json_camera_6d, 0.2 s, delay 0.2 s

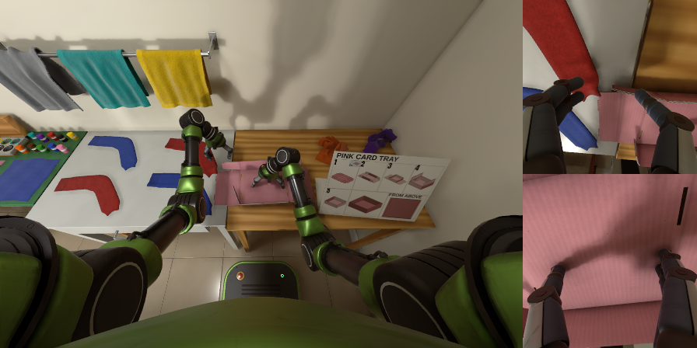R 33 54 859, 1 53 85, 100 -2 0, 126, tips 0 -75 146, 12 74 147, -12 74 147. L -209 -88 874, -3 54 84, 100 1 3, 73, tips 0 45 146, 12 -44 147, -12 -45 147. Base. Head 0 57. Camera 770, 0 -54 -84
{"right": {"position": [0.033, 0.054, 0.859], "rotation": [-0.017, -0.846, 0.532, 1.000, -0.019, 0.002], "gripper": 0.126, "thumb": [0.000, -0.075, 0.146], "index": [0.012, 0.074, 0.147], "middle": [-0.012, 0.074, 0.147]}, "left": {"position": [-0.209, -0.088, 0.874], "rotation": [-0.010, -0.840, 0.542, 0.999, 0.010, 0.033], "gripper": 0.073, "thumb": [0.000, 0.045, 0.146], "index": [0.012, -0.044, 0.147], "middle": [-0.012, -0.045, 0.147]}, "base": [0.000, 0.000, 0.000], "head": [-0.001, 1.002]}

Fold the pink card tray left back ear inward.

{"right": {"position": [0.035, 0.060, 0.867], "rotation": [-0.009, -0.842, 0.539, 1.000, -0.022, -0.018], "gripper": 0.116, "thumb": [0.000, -0.067, 0.149], "index": [0.012, 0.072, 0.147], "middle": [-0.012, 0.069, 0.148]}, "left": {"position": [-0.209, -0.066, 0.915], "rotation": [-0.009, -0.842, 0.539, 0.999, 0.013, 0.037], "gripper": 0.073, "thumb": [0.000, 0.045, 0.146], "index": [0.012, -0.044, 0.147], "middle": [-0.012, -0.045, 0.147]}, "base": [0.000, 0.000, 0.000], "head": [0.000, 1.002]}
